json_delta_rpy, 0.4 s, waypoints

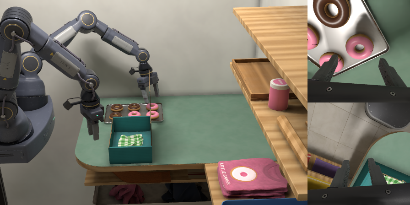R 387 -199 183, 0 0 -100, -50 87 0, 35. L 615 347 70, 19 -16 -97, 63 78 0, 78. Base. Camera 605 -1617 1000, 1 90 -44, 100 -2 -2

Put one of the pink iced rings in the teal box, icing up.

{"left": {"position": {"x": -0.6, "y": 0.4, "z": -48.8}, "rotation": {"roll": 0.0, "pitch": 0.1, "yaw": 3.0}, "grip": 0.68}, "base": {"forward": 0.1, "left": -0.1, "turn_left": 0.0}}
